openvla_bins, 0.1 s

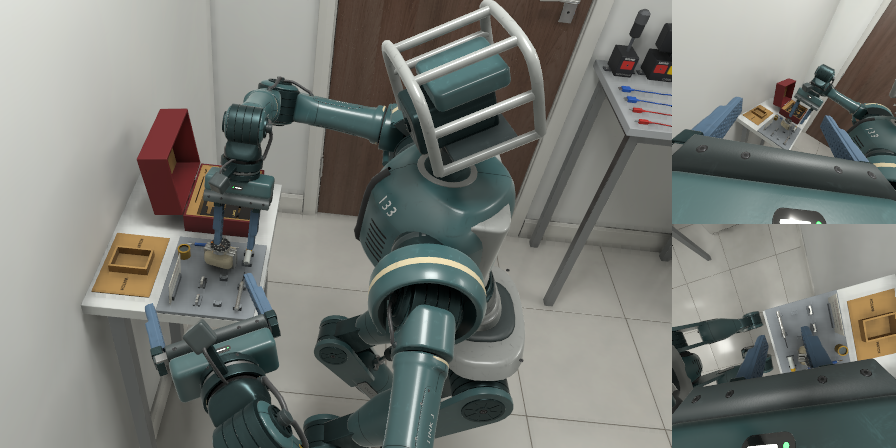R -178 27 1107, -15 90 40, -99 -16 -1, 47. L -160 92 756, -39 -56 73, 92 -28 27, 110. Base. Camera 946, 9 -72 -68

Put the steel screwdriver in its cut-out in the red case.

128 141 141 128 127 126 53 128 128 128 128 128 128 255 128 128 128
